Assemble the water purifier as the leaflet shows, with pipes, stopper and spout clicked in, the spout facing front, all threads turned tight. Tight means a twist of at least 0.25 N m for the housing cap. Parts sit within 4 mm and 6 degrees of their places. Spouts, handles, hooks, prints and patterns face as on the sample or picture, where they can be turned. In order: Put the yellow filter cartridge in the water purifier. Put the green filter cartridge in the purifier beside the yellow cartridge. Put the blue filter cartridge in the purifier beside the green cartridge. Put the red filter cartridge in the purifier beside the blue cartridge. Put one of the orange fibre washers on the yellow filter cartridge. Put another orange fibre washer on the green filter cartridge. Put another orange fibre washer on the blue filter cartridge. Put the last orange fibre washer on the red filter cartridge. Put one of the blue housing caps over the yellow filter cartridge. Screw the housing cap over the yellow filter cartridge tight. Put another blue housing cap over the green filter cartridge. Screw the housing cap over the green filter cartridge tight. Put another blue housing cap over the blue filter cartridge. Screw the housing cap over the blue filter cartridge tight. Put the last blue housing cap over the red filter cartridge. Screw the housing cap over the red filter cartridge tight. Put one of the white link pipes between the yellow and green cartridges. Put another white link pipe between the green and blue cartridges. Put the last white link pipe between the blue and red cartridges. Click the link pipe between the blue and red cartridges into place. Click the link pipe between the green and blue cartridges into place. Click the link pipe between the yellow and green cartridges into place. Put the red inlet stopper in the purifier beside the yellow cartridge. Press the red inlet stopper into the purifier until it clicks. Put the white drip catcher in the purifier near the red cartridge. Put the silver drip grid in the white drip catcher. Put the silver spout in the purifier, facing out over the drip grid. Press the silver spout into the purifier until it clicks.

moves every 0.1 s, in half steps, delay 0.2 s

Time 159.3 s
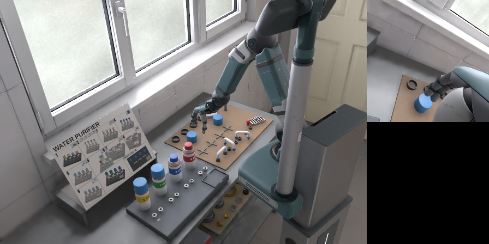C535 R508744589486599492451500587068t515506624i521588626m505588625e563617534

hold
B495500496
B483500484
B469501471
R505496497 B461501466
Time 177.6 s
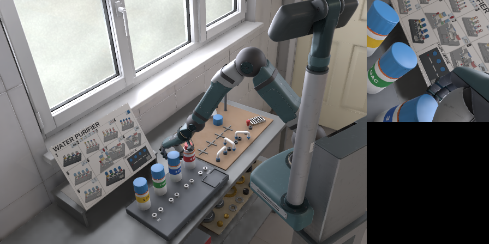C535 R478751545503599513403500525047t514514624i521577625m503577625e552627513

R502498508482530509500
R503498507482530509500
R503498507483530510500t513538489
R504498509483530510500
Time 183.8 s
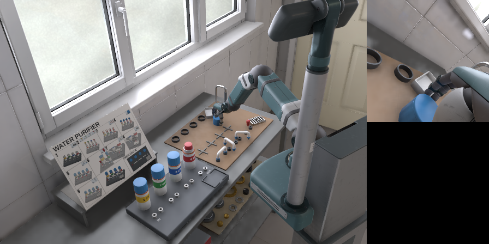C535 R536782658493598519467480592070t515505624i521589626m504590625e573671568

hold
Rt500505500i500496500m500495500
Rt500505500i500496500m500495500
Rt500504500i500496500m500495500
Rt500504500i500496500m500495500
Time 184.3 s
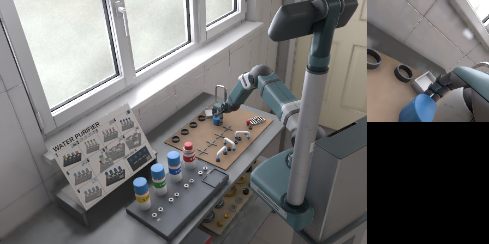C535 R536782658493598519467480592059t515510624i521585626m504584625e573671567

Rt500504500i500495500m500495500
Rt500499500m500500499
Rt500504500i500498500m500499500
Rt501512499i500494499m500497499
Rt502520497i499490498m500494499
Rt502520497i499488498m500493499
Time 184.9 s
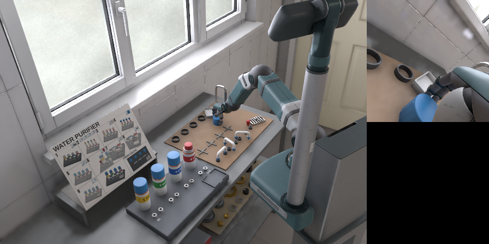C535 R536782658493598519467480592053t515512624i521580626m504580625e573671567

R500498500t501521497i499487499m500492499
R500494500
R499484498i500487498
R497474495m501492498
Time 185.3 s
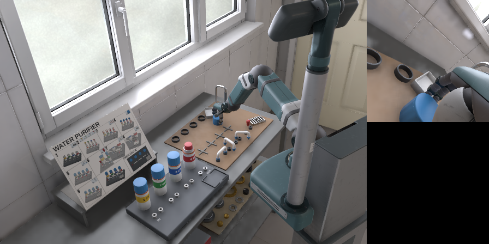C535 R536781658493598519467480592049t515515624i521580625m504579625e573670567

R493464481500498500500
R484458463500496500500
R476456445500492500500
R468458429500490500500
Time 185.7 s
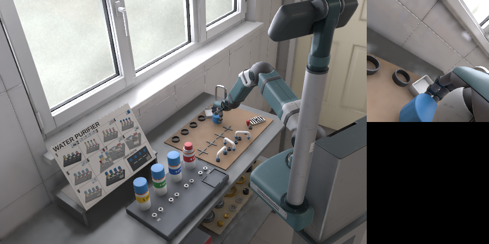C535 R535776657493598519466479592049t515515625i522579625m504578625e573665566

R464462420500490500500
R459464415500488500500
R457464412498488501500
R459464411498486501500
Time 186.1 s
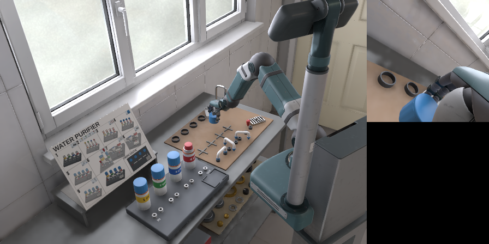C535 R529767642491598519460479589049t515515625i522579625m504578625e571652558

R459464411499486498500
R458464414497486499500
R457464412498486501500
R457462412500484500500
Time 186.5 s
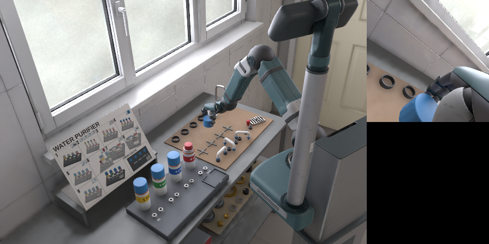C535 R521759623490598519451479585049t515515625i522579625m504578625e568640548

R457462412500484500500
R457464412498484501500
R457464412497482499500
R457464412499482498500
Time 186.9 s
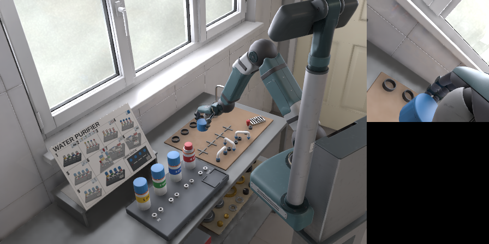C535 R512751603487598517442479578049t515515625i522579625m504578625e566631537

R457466412500482500500
R457472410498482501500
R458480414498482501500
R463486423500482500500
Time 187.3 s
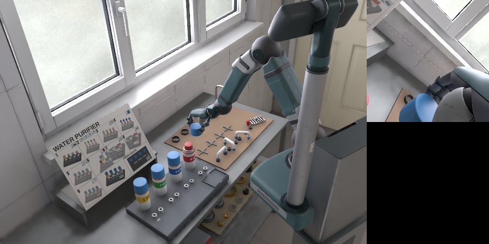C535 R504743584485598515431479570049t515515625i522579625m504578625e567623525

R470492439500486500500
R479498457498490501500
R488500475
R495500489
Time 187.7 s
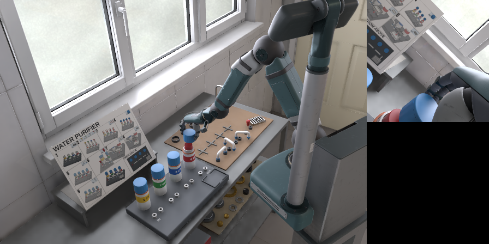C535 R496740568484598513423479561049t515515625i522579625m504578625e567620518

hold
hold
hold
R498508501499498498500
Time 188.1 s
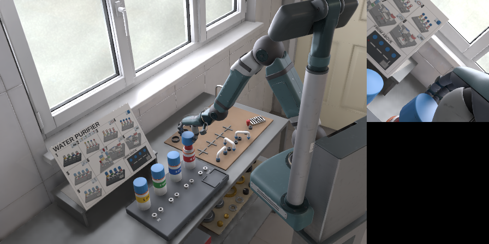C535 R495740565483598512422479559049t515515625i522579625m504578625e566620516

R498518501501498497500
R500526500501498497500
R502532499
R500530500
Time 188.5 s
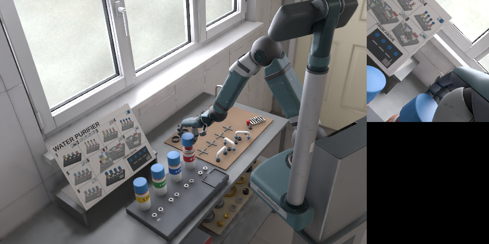C535 R495742565484598512421480558049t515515625i522579625m504578625e565621517

R500524500
R500518500
R502512499
hold
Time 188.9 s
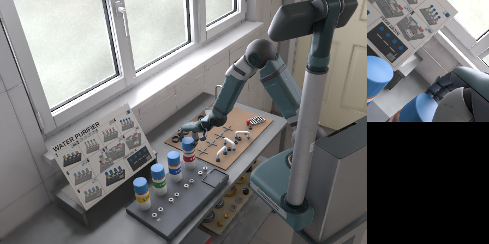C535 R494748565485598512421480558049t515515625i522579625m504579625e561624520

hold
R500510500
R498510501
R497510499
R498510496500498500500
R500510496
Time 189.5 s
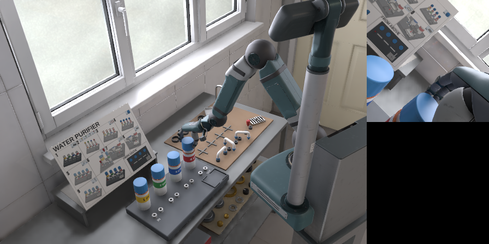C535 R494748565485598512421481558049t515515624i522579625m504579625e560624520

R503510496
R506510499500500500500
R505510502
R504510503500502500500
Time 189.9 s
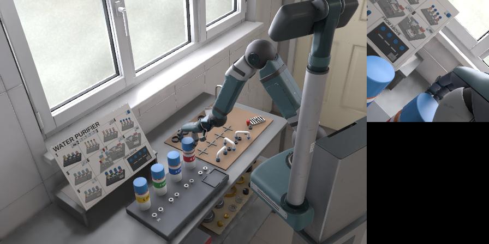C535 R494748565485598512421481557049t514515624i522580625m504579625e560624520

R502510504
R501510502500500500500
R499510498
hold
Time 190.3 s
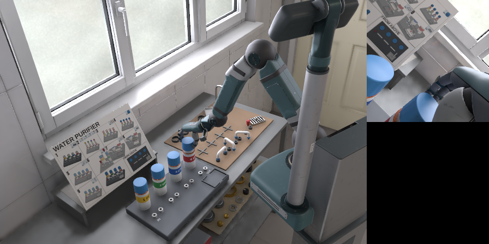C535 R495748565485598512421480558049t515515624i522580625m504579625e561624520

hold
R496510502
R495510503
R496510500
R496510495
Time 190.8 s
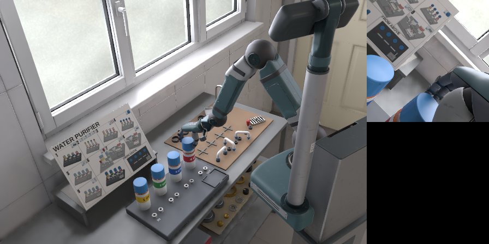C535 R495748565485598512421481558049t515515624i522580625m504579625e560624520

R499510494
R504510494
R505510497
R506510504
R502500508
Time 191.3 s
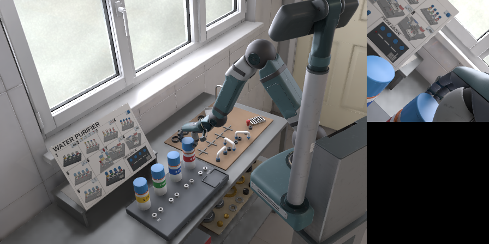C535 R495748564485598512421481558049t514515624i522580625m504580625e560624520

R501498506
R497500504
R498500501
R498498501
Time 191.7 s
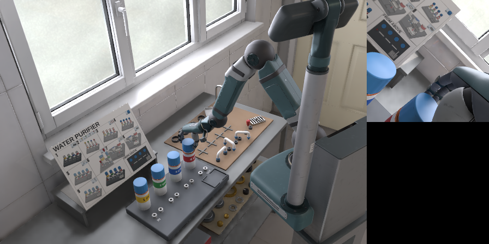C535 R495749565486598512421481558049t516515625i522580625m504579625e560625521

R498500501
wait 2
Rt500510498i499493499m500496499
Rt500501500i500500501m500499500
Rt500498500i500502500m500502500
Rt500497500i500504500m500505500
R500500500t500491500i500509500m500510500
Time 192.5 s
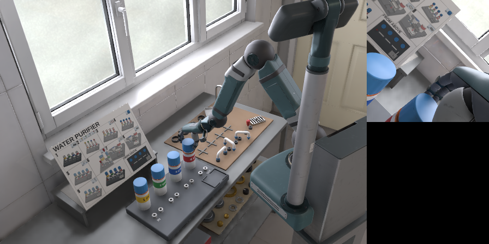C535 R495749565485598512421481558051t515514624i522580625m504579625e560625521

Rt500491500i500507500m500507500
Rt500495500i499504500
Rt500499500i499500500
R494496505496500497500t500501500
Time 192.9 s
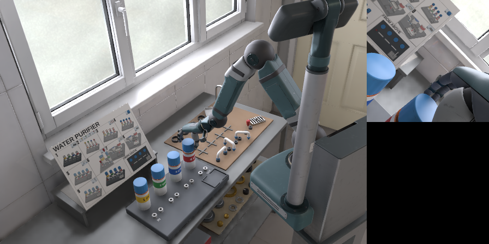C535 R495749565485598512421480558067t515506625i522588626m504588625e560625521

R483486515491502491500
R469482508491500491500
R455490489496494495500
R443496488499490498500t501506500
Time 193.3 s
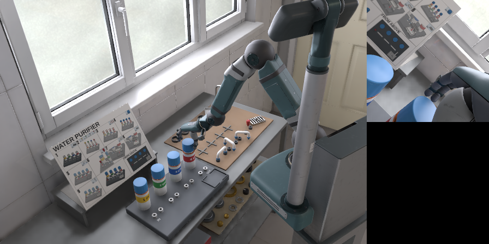C535 R494749565487599510421483558068t515505624i521588626m504588625e560624521

R439498507t501509501
R451498532t498511501
R470498552501504502500t495511500
R496500557501508502500t492508500
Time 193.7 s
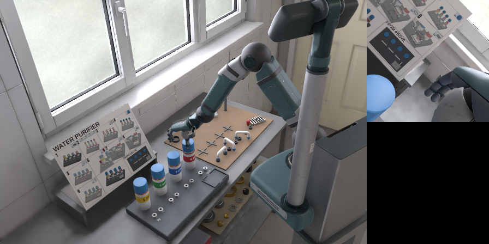C535 R482747565490599506418488555073t520500624i521588626m504588625e556627520

R522502554500510500500t491502499
R543502539500510500500t492498500
R556502520500508500500t494495500
R557502495502506499500t497493500
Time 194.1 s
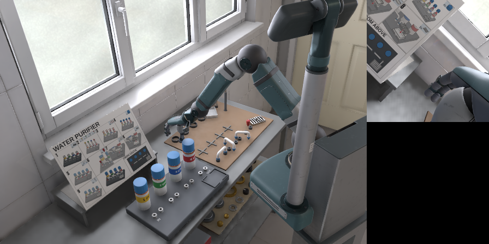C535 R481747577490599507421488560060t517513624i521588626m504588625e555630525

R551502471t500492500
R532502451500496500500t502491500
R507502441500492500500t505492500
R480502445500488500500t508495500
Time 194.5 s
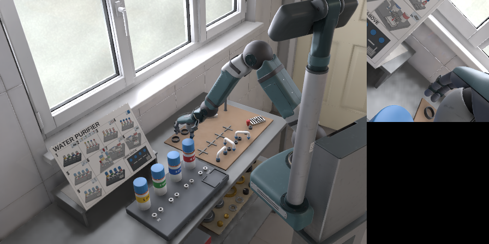C535 R492747576491599508424488564063t509510624i521588626m504588625e560626524

R457502456500488500500t510499500
R443502479500490500500t509504501
R439502507t506507501
R449502531t501508500
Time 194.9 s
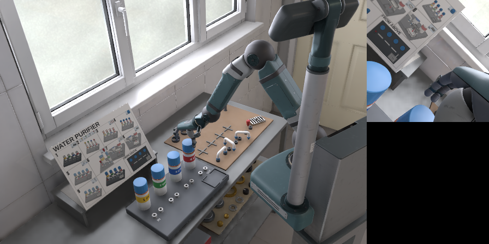C535 R489747565490599507419488557075t513498624i521588626m504588625e559625520

R468502549501504502500t498509500
R494500556501508502500t494508500
R520502555500510500500t491504500
R540502541500510500500t490500500
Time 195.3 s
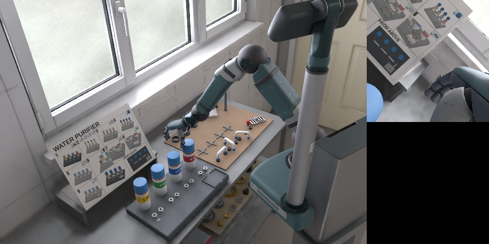C535 R479748570490599507419488557068t525505624i521588626m504588625e554629523

R556502520501508502500t491497500
R559502494503506501500t493494500
R551504469t496492500
R532504451500496500500t500491500
